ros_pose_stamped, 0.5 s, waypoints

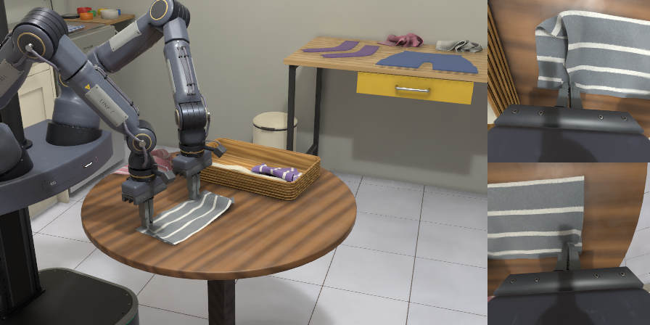R 470 -72 18, 1 0 -100, -12 -99 0, 2. L 492 114 17, 0 0 -100, -13 -99 0, 3. Camera 1275 -1134 731, -42 82 -39, 89 45 0
right_pose: {position: {x: 0.4699, y: -0.0716, z: 0.0178}, orientation: {x: -0.998, y: 0.061, z: -0.003, w: 0.000}}
right_gripper: {position: 0.0017}
left_pose: {position: {x: 0.4923, y: 0.1140, z: 0.0166}, orientation: {x: 0.998, y: -0.064, z: 0.000, w: 0.001}}
left_gripper: {position: 0.0028}

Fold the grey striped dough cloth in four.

right_pose: {position: {x: 0.4687, y: -0.0802, z: 0.0174}, orientation: {x: -0.998, y: 0.061, z: -0.001, w: 0.000}}
right_gripper: {position: 0.0210}
left_pose: {position: {x: 0.4933, y: 0.1229, z: 0.0160}, orientation: {x: 0.998, y: -0.064, z: -0.001, w: 0.001}}
left_gripper: {position: 0.0196}
